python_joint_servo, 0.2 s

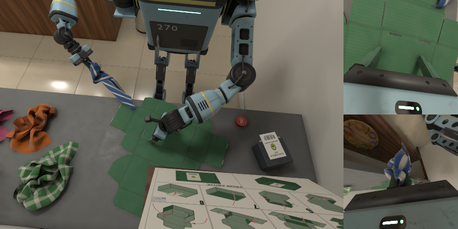R joints 112 123 -125 123 -66 51 -82, 217 -430 40, 29 57 -77, -89 46 1, 5. L joints 93 8 -94 64 99 -62 -54, 517 -60 18, -11 -41 -90, -96 26 0, 99. Torso joints 467. Base. Camera 858 29 896, -44 -2 -90, -10 99 3
right.servo_j([1.962, 2.141, -2.178, 2.141, -1.155, 0.891, -1.428])
right.gripper.move(0.005)
left.servo_j([1.620, 0.131, -1.634, 1.123, 1.726, -1.081, -0.940])
left.gripper.move(0.099)
torso.move(0.467)
base.move(0.000, 0.000, 0.000)

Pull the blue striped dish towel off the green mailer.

right.servo_j([1.960, 2.149, -2.165, 2.123, -1.142, 0.913, -1.448])
right.gripper.move(0.000)
left.servo_j([1.593, 0.108, -1.645, 1.075, 1.716, -1.071, -0.965])
left.gripper.move(0.100)
torso.move(0.466)
